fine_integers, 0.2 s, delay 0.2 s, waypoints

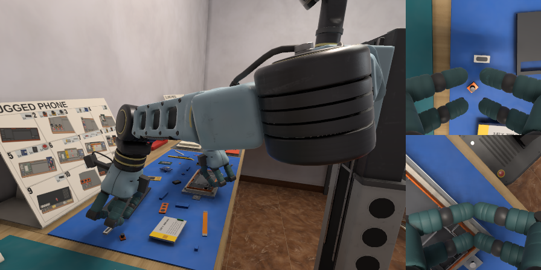R 312 55 26, -18 -17 -97, -70 71 0, 0, tips 19 -6 109, 19 7 110, -19 7 110, -19 -7 110. L 496 331 39, 26 1 -97, 3 -100 0, 10, tips 19 13 109, 19 -13 109, -19 -13 109, -19 13 109. Base. Camera 238 708 326, 20 -96 -21, -97 -21 6
31191,5482,2631,11081,-26847,1339,0,1857,-602,10942,1857,708,10973,-1857,699,10981,-1857,-658,10983,49628,33073,3889,-31130,-543,-4096,991,1857,1322,10896,1857,-1288,10907,-1857,-1288,10907,-1857,1333,10893,0,0,0

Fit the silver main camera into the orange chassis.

31364,5496,2179,11066,-26821,1320,0,1857,-83,10562,1857,-107,10400,-1857,-127,10403,-1857,168,10405,49649,33093,3858,-31129,-542,-4095,993,1857,1338,10906,1857,-1348,10904,-1857,-1348,10904,-1857,1383,10900,23,4,5
